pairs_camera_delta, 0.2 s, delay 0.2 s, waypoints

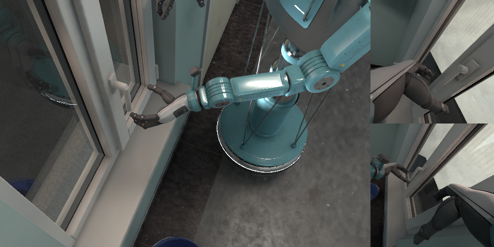R -8 -321 1046, -3 47 88, -92 32 -21, 96, tips 15 -12 123, 21 106 124, 4 106 125. L -120 -62 1070, -83 -31 46, 46 -85 25, 82, tips 15 2 125, 21 -95 125, 4 -95 125. Camera 1935, 3 -47 -88

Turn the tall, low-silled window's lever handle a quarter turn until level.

R: position x=+0 y=+0 z=+0 | L: position x=-36 y=-22 z=+14 rotation rx=+3.6 ry=-5.0 rz=-1.4 grip=-1 thumb thumb_x=+0 thumb_y=+0 thumb_z=+0 index index_x=+0 index_y=+0 index_z=+0 middle middle_x=+0 middle_y=-1 middle_z=+0
